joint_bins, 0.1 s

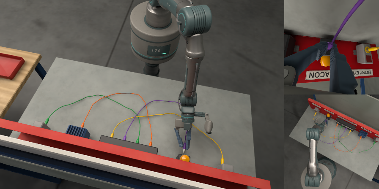R joints -9 66 94 21 -34 6, 775 63 935, 79 -8 -61, 25 95 20, 12. Torso joints 376. Base. Camera 1013 -211 1917, -50 7 -86, 10 100 2

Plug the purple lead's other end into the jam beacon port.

128 130 125 128 129 128 1 128 128 128 128
